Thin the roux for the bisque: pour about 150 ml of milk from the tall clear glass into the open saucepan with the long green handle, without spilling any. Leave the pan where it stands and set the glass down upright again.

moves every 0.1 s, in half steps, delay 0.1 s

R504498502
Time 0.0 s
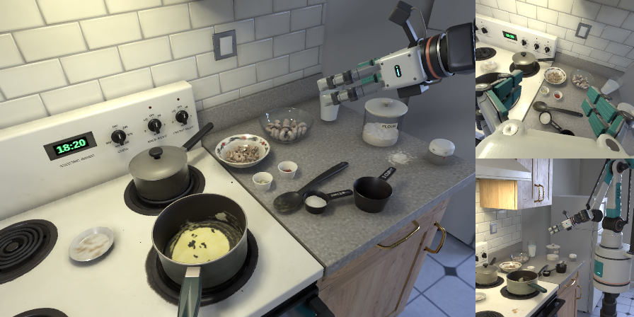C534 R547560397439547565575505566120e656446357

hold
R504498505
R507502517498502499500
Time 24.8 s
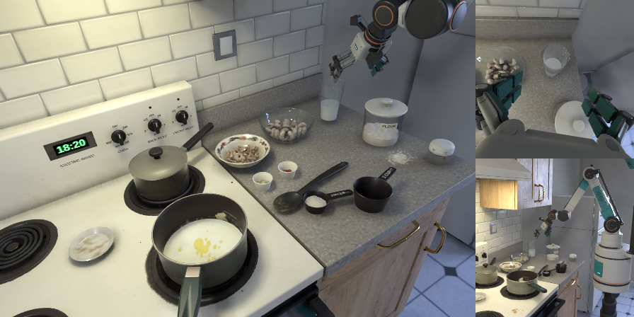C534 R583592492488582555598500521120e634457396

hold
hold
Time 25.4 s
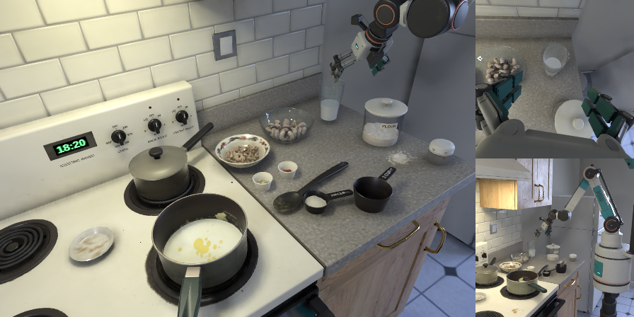C534 R583592491488583555598500521120e635457396

hold
R501496494
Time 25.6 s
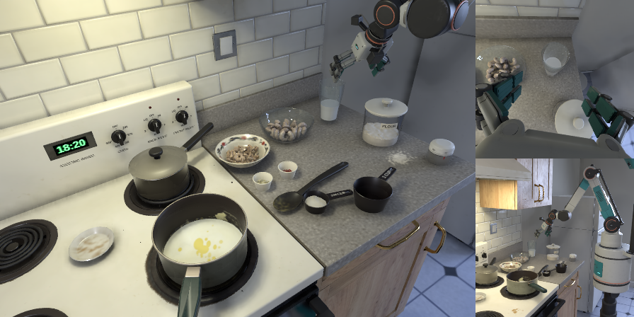C534 R583592491488583555598500521120e635457395

hold
hold
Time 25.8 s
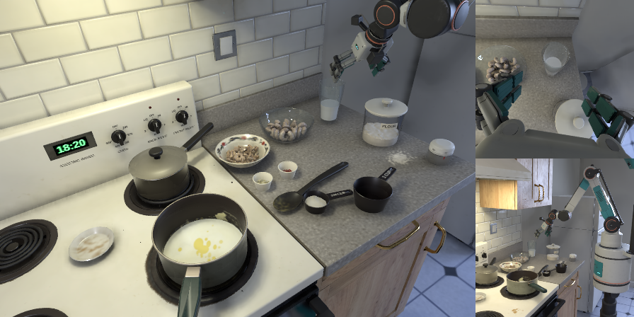C534 R583592491488583555598500521120e635457395

hold
hold
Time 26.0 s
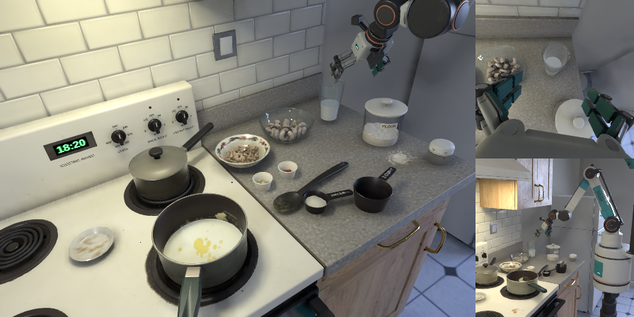C534 R583592491488583555598500521120e635457395

hold
hold
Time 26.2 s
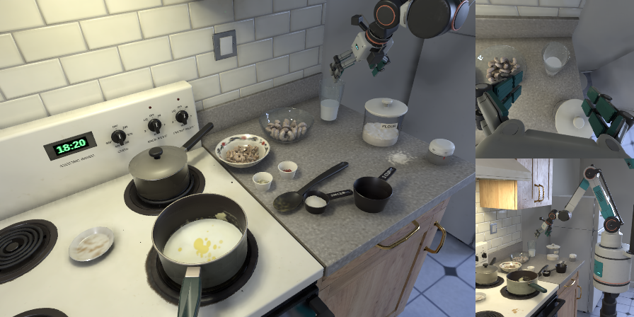C534 R583592491488583555598500521120e635457395

hold
hold
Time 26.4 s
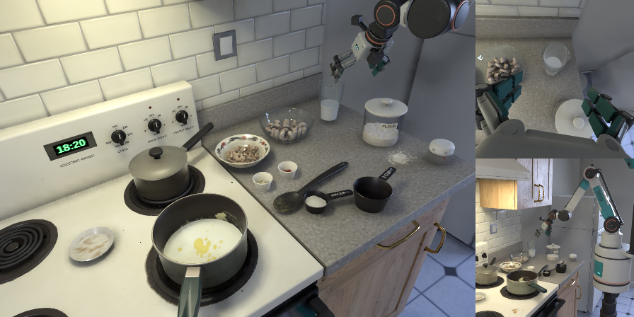C534 R583592491488583555598500521120e635457395

hold
hold
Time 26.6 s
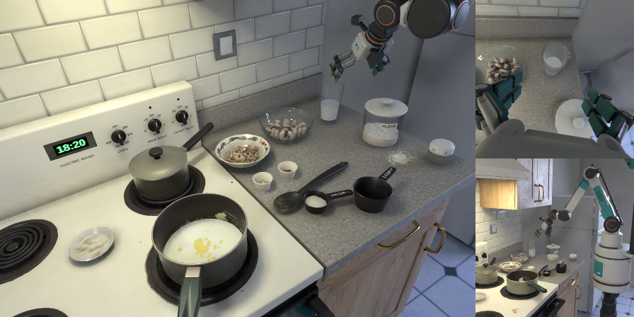C534 R583592491488583555598500521120e635457395

hold
hold
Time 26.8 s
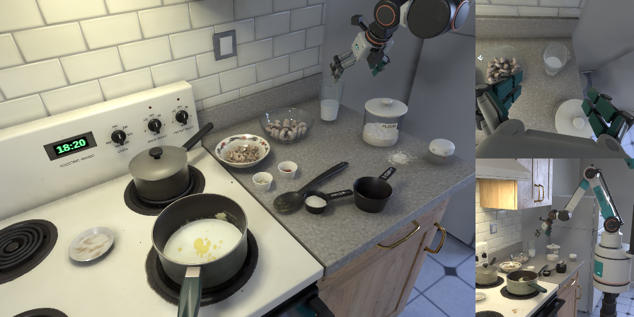C534 R583592491488583555598500521120e635457395

hold
hold
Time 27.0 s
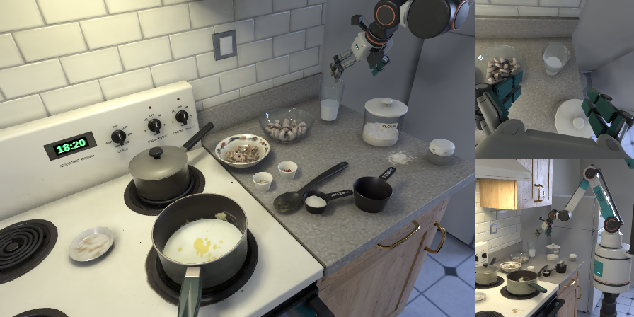C534 R583592491488583555598500521120e635457395

hold
hold
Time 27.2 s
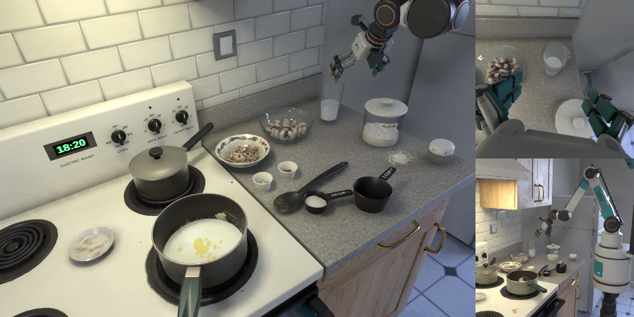C534 R583592491488583555598500521120e635457395

done
